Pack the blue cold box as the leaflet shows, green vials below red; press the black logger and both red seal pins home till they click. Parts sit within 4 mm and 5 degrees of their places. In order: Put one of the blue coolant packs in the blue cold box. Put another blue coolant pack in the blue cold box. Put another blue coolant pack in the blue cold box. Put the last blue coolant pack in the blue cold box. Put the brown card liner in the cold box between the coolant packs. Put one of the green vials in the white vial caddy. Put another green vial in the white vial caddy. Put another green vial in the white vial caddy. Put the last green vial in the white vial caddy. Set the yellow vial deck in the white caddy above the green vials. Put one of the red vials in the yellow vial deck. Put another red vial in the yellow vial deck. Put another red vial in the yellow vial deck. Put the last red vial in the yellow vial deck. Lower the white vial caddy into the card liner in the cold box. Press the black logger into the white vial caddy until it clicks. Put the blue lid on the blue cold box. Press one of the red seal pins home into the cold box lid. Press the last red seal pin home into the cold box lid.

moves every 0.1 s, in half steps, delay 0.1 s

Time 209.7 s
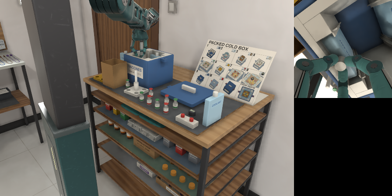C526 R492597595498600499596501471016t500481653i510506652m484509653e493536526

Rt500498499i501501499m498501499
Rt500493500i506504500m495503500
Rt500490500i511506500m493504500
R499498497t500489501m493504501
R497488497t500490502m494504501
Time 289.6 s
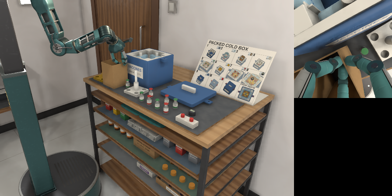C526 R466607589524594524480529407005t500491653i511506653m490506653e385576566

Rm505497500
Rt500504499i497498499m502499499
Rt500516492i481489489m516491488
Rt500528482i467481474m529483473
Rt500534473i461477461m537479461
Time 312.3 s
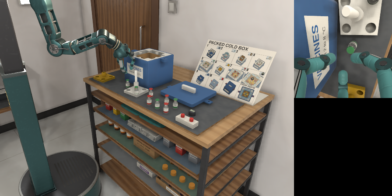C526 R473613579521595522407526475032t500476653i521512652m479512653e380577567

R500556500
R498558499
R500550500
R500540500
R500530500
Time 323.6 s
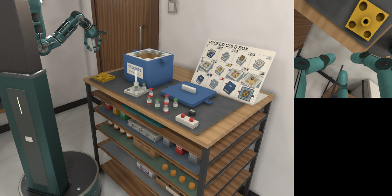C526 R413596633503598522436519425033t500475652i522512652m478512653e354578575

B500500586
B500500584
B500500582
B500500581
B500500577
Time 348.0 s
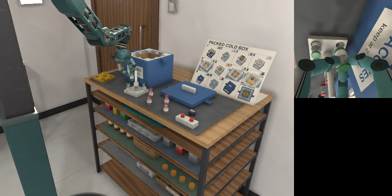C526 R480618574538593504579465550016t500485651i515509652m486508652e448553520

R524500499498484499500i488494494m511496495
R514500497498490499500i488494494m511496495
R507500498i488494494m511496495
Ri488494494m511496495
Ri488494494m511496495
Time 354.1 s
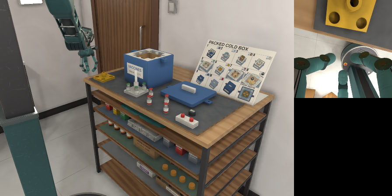C526 R410621598505600497546495411032t500476652i521512652m479512653e421558519

R473504509506522507500
R483502506505514504500
R490502503503508503500
hold
hold
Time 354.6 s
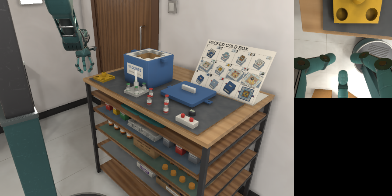C526 R404622600500600500532500405032t500476652i521512652m479512653e419558518

hold
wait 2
B504500500
B516500500
R502500501 B532500500
B545500500
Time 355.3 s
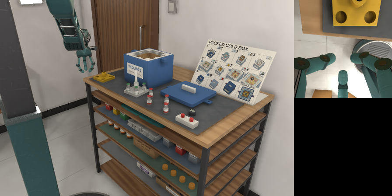C526 R407621602501600501532500405032t500476652i521512652m479512653e421558519

B552500499
B552500499
B545500500
B532500500
B515500500
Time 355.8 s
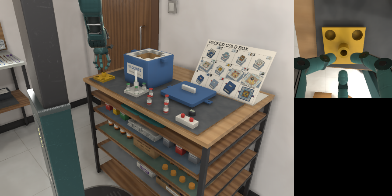C526 R430622617499600500531500405032t500476652i521512652m479512653e441558533

hold
hold
hold
hold
hold
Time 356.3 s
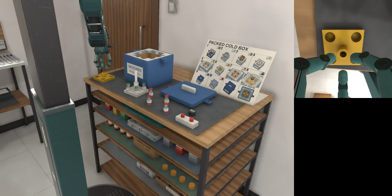C526 R430622617500600500531500405032t500476652i521512652m479512653e444558536

hold
hold
hold
hold
hold
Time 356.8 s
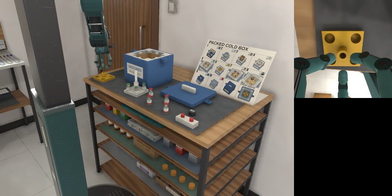C526 R430622618500600500531500405032t500476652i521512652m479512653e444558536

R502512501t500495500i505503500m495503500
R500526500t500494500
R498538499
R496542499
R498538499
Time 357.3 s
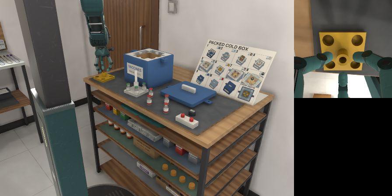C526 R430628618500600500531500405042t500470652i526515652m474515653e444558536

R500528500
R502518501
R503510499
R500504500
hold
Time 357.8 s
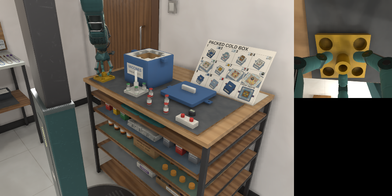C526 R430633618500600500531500405043t500470652i526515652m474515653e444556538

hold
hold
Rt500502500i498499500m503498500
Rt500505500i496498500m505497500
hold
Rt500505500i496498500m505497500
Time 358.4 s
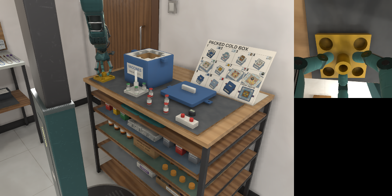C526 R430634618500600500531500405037t500473652i524514652m477513653e444556538

Rt500504500i496498500m505497500
Rt500504500i496498500m505497500
Rt500504500i496497500m505497500
Rt500504500i496497500m501500500
Rt500504500i496497500
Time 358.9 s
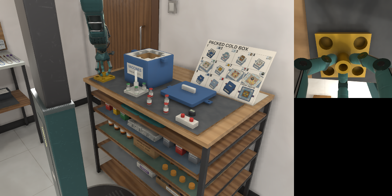C526 R430634618500600500531500405024t500479652i518511653m483510653e444556538

Rt500502499i496498498m505497498
Rt500506497i491495495m512493494
Rt500509496i488493494m515491493
R500498500i489494494m513493493
R501486498m512493494
R504470495
R518446481
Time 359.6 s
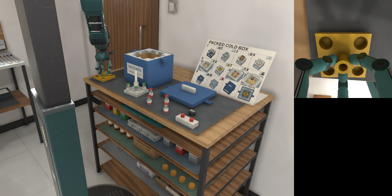C526 R430632617500600500531500405021t500480652i517510652m484509652e444556538

R533428466t500508496
R547424445t500509496i488493494
R556430434t500510495i487492493m514492492
R561440427498498499500t500511494i485492492m516491491
R564444424t500512495i484491492
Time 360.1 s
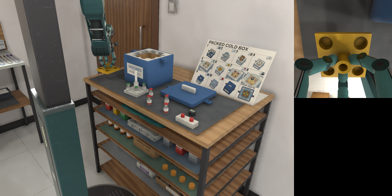C526 R441614605500600501531501405021t500481652i517510652m484509652e449566524

R564448424t500512495
R567450423
R567454423
R567454421
R571454423497498501500
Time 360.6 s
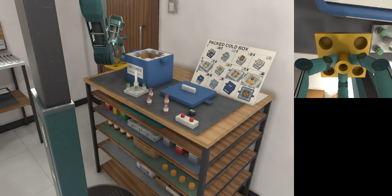C526 R458601585500600501532501405021t500481652i517510652m485509652e455573510

R574458426
R579460430
R580464437
R575472450
R565480465
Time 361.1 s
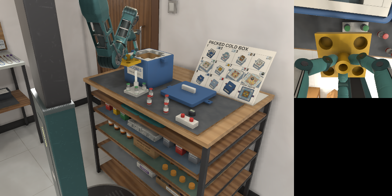C526 R478590567500600501533501406021t500481652i517510652m485509652e461575504

R546488481
R527494491
R513496494
R505498498499500497500
hold
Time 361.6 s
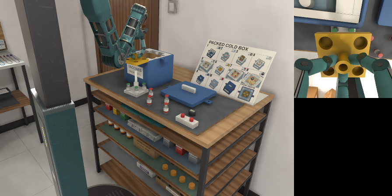C526 R487588562500600500533500406021t500481652i517510652m485509652e466574504

R500500500
hold
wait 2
R498512499
R498524499501500503500
R498536499
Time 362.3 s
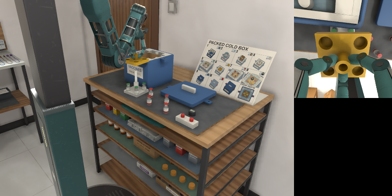C526 R487589562501600500533500406021t500481652i517510652m485509652e466574504

R498538499
R499536497
R501526498t500508497i489494495m511493495
R500518500m511493495
R500510500m511493495
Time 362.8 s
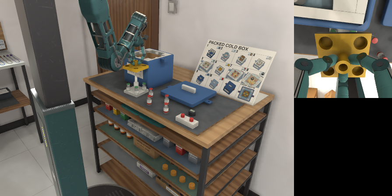C526 R486598562499600500533500406021t500481652i517510652m485509652e463576499

Rt500508496
R500500500
hold
hold
R500502500
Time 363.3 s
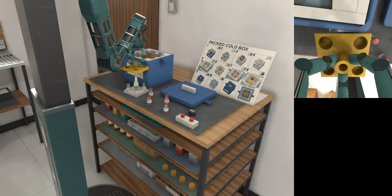C526 R486599562499600500533501406021t500481652i517510652m484509653e462576498

R500506500497498501500
R500508500
R499508502
R500510500
R500510500
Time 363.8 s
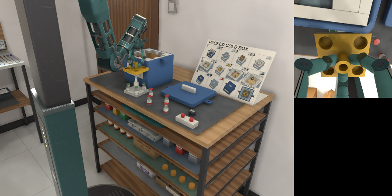C526 R486600562499600499534500406021t500481652i517510652m484509653e462576498

R500506500
hold
hold
R500516500
R501534498
